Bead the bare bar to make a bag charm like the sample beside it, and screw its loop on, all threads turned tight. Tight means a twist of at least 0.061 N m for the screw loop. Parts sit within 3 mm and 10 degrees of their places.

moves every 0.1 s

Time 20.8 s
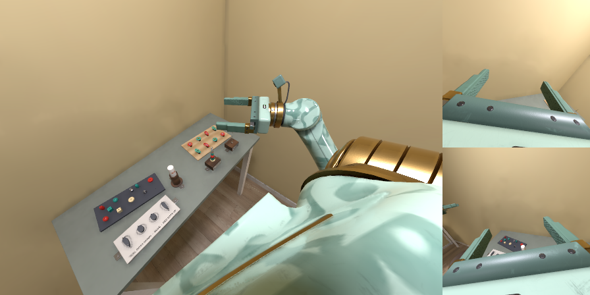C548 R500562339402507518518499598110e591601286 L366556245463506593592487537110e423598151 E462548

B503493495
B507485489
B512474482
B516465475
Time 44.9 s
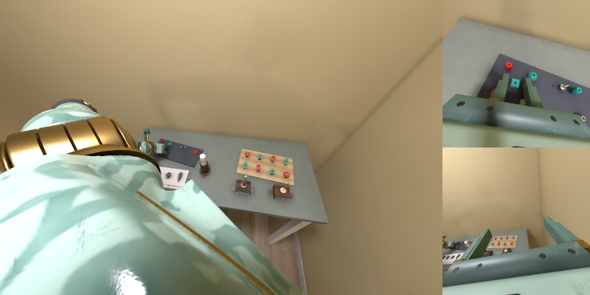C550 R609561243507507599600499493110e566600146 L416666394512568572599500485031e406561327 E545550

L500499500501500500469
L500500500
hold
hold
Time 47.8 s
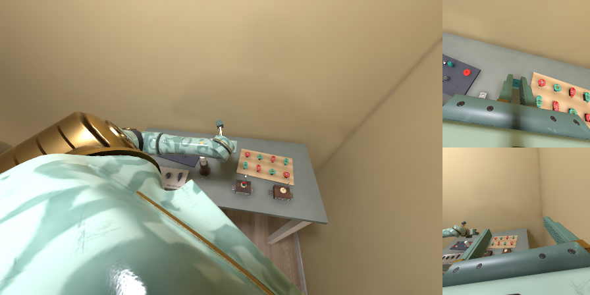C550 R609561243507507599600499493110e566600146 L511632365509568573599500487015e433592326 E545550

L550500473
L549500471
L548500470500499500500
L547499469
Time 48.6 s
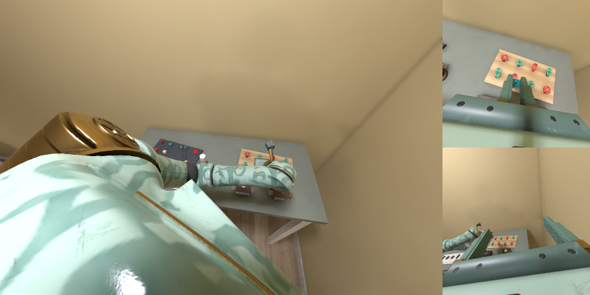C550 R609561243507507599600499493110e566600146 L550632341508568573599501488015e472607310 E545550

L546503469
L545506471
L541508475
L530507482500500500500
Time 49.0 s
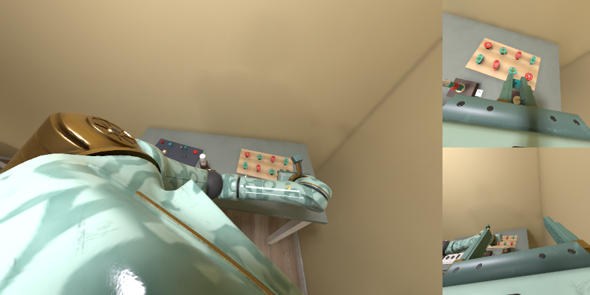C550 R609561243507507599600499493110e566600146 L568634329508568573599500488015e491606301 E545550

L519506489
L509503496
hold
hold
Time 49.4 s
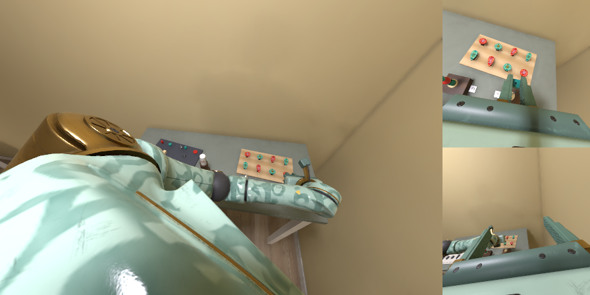C550 R609561243507507599600499493110e566600146 L572635328508568573599500488015e496604299 E545550

hold
hold
L500501496
L500502493
L500502491
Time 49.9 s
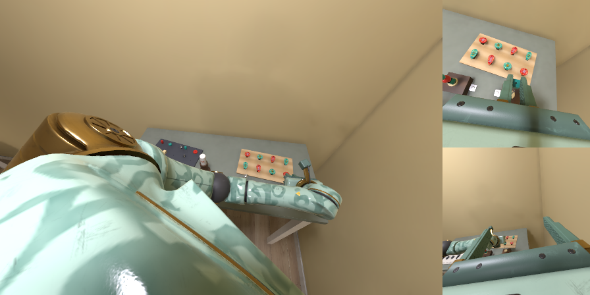C550 R609561243507507599600499493110e566600146 L572636326508568573599500488015e496604298 E545550

L500501492
L500502495
L500503498
hold
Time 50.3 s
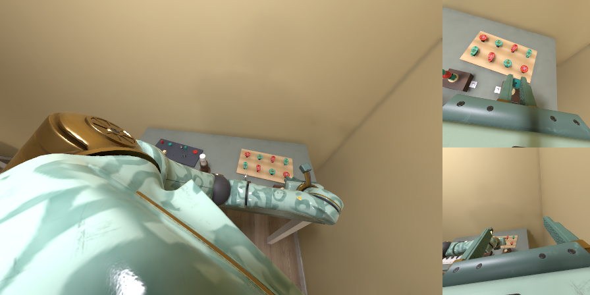C550 R609561243507507599600499493110e566600146 L572637324508568573599500488015e496604296 E545550

hold
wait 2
L499502501500500499500
L499505501
L500509500
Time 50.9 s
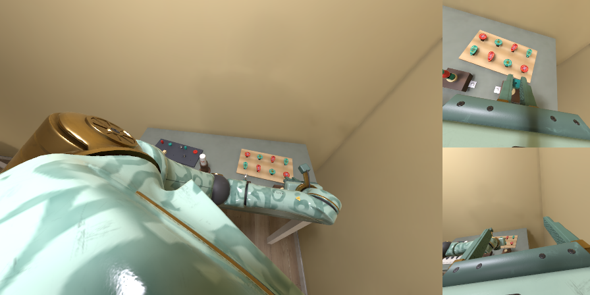C550 R609561243507507599600499493110e566600146 L572638324509568573599500489015e496605297 E545550

L500514500
L500523500
L500530500
L500531499e503497503
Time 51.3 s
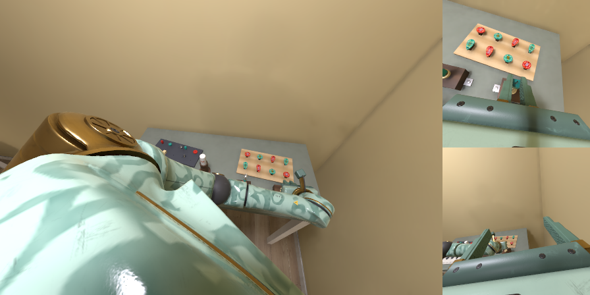C550 R609561243507507599600499493110e566600146 L572648324508567573599500489015e496604297 E545550

L500528499
L499520500
L500512499499501500515
L500505499
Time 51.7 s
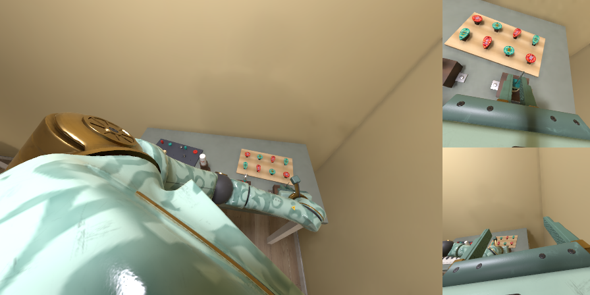C550 R609561243507507599600499493110e566600146 L572657324509568573599500488023e498603297 E545550

L500501500500500500500
hold
hold
hold
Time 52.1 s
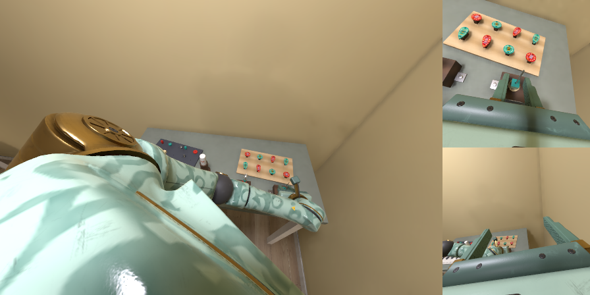C550 R609561243507507599600499493110e566600146 L572657324509568573599500488030e498603297 E545550

L499492500
L499483500
L500470502
L499458503
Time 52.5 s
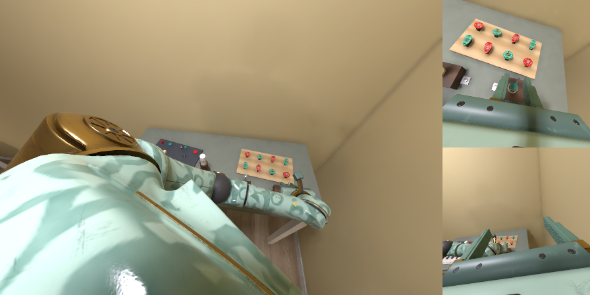C550 R609561243507507599600499493110e566600146 L572647324509568573599499488030e497604298 E545550

L495451506500499500500
L488451509500498501500
L474460515501497501500
L461473521501496500500
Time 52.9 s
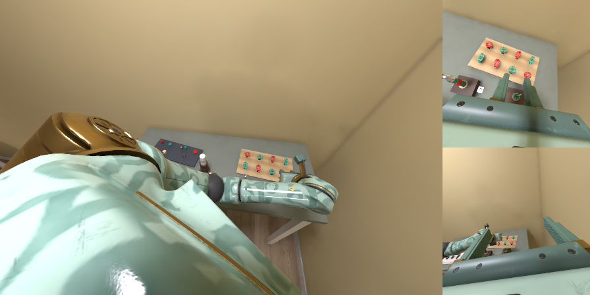C550 R609561243507507599600499493110e566600146 L564629329507568573600500490030e492606298 E545550

L453487526501495500500e465510511
L451496528501494500500
L450499529500494501500
L450500529500494501500
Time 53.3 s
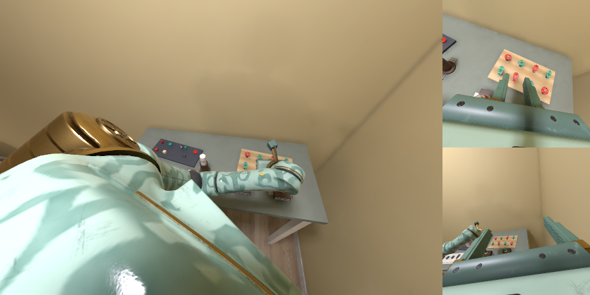C550 R609561243507507599600499493110e566600146 L544627341502568573600500498030e475610303 E545550

L451500529500494500500
L451501529500494500503
L450500528501495501500e457494515
L450500527501495501500e456490516
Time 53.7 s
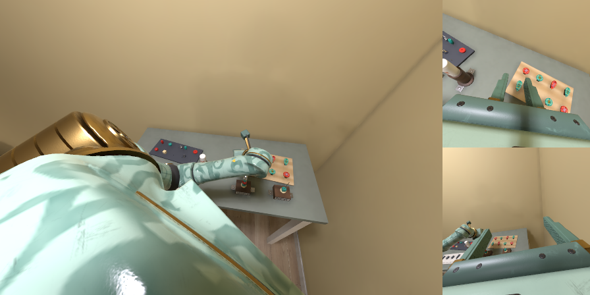C550 R609561243507507599600499493110e566600146 L523627353496568573600500505033e457609309 E545550

L450500526500495500500
L450500525500494500500
L449500523500494501500
L449499522500495501500
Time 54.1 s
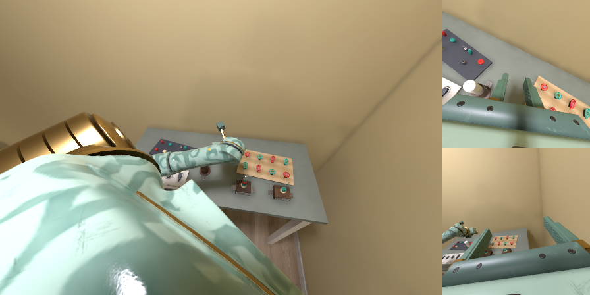C550 R609561243507507599600499493110e566600146 L501627363490568573599500513033e438603314 E545550

L448499520500495500500
L447500519500495500500
L446502517500494500500
L446504515500494501500
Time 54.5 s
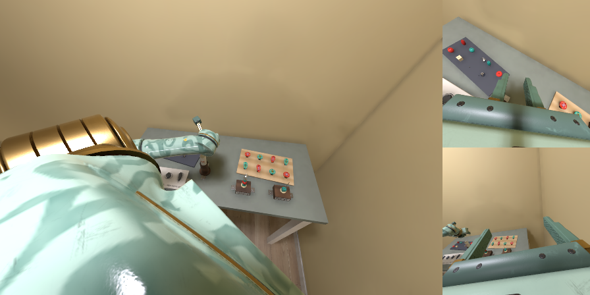C550 R609561243507507599600499493110e566600146 L475628372484568572598499522033e413585318 E545550

L447508513499495501500
L448512512499495501500
L448516511500495500500
L449520510500495500503
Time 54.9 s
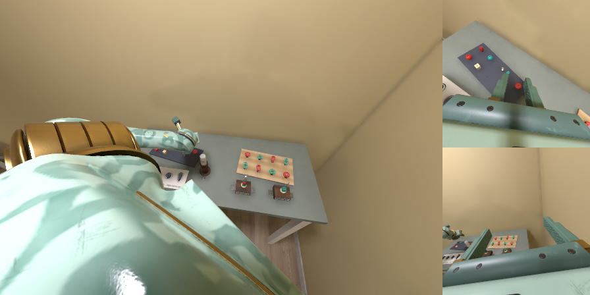C550 R609561243507507599600499493110e566600146 L453635377480568570596499529036e402566319 E545550

L450522509500495500500
L450523509500495501500
L450524508500496501500
L451524508500496500500
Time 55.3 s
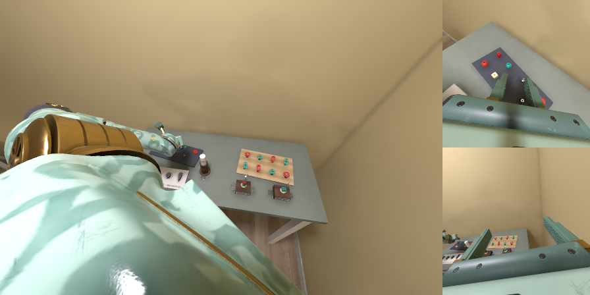C550 R609561243507507599600499493110e566600146 L434645380475568569594500534036e399560319 E545550

L451524508500495500500
L451524509500495500500
L454523509499496501500
L459520509499496501500
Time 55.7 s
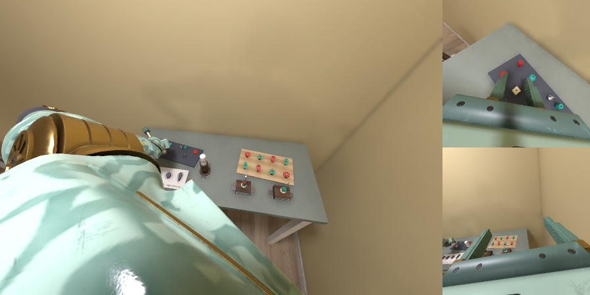C550 R609561243507507599600499493110e566600146 L414655385471569567592500540036e397560317 E545550

L470515508500497500500
L481509505500498500500
L491504502
hold
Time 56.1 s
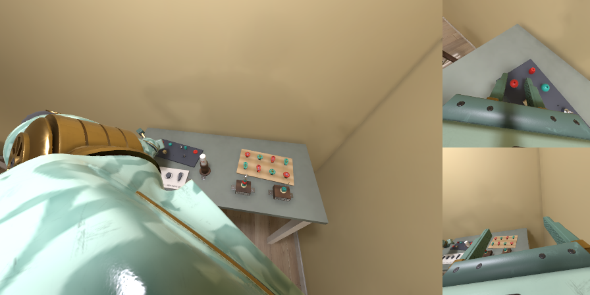C550 R609561243507507599600499493110e566600146 L407658387469569566591500542036e397563316 E545550

hold
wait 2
L499506503
L498512505501500500500
L498515505
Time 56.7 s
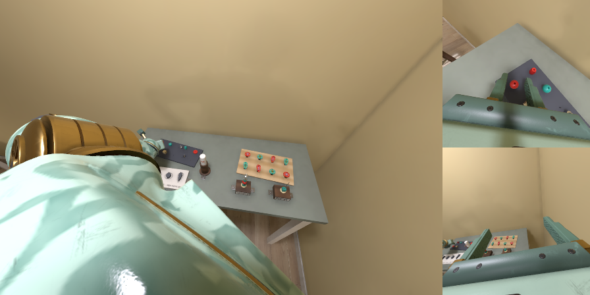C550 R609561243507507599600499493110e566600146 L406661388469568566591500542036e398566315 E545550

L499516503
L500514501
L501509499
hold
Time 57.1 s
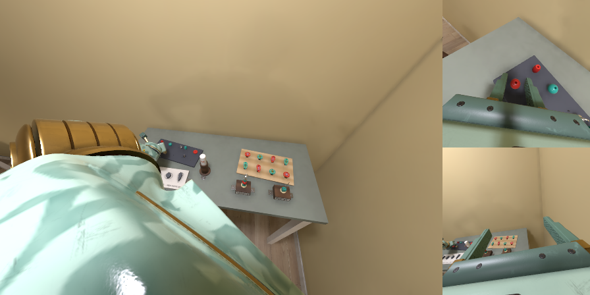C550 R609561243507507599600499493110e566600146 L406667389469568566591500542036e400572313 E545550

hold
L500500500500500500464
hold
hold
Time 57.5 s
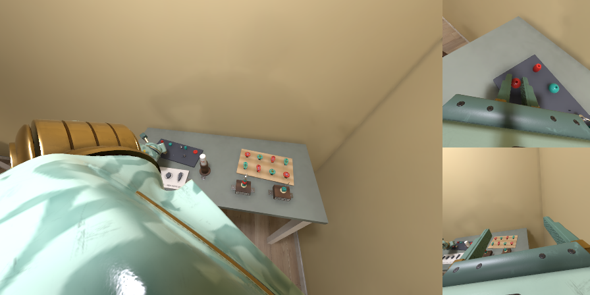C550 R609561243507507599600499493110e566600146 L406667389469568566591500542019e400573313 E545550

hold
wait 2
L500493500
L500485500
L504475499500501500500
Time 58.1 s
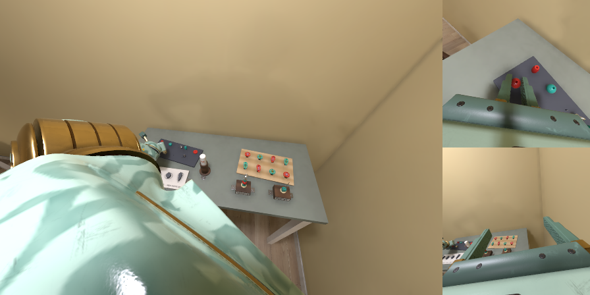C550 R609561243507507599600499493110e566600146 L406664389469568566591500542019e399570314 E545550

L512468498500503500500
L529468496500506500500
L544472494500509500500
L551475495500510500500
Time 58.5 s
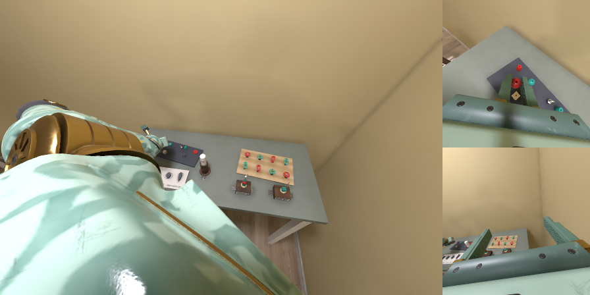C550 R609561243507507599600499493110e566600146 L418651387475568569594500534019e398556320 E545550

L553477498500511500500
L554477500500511500500
L554477500500511500500
L553478500500511500500
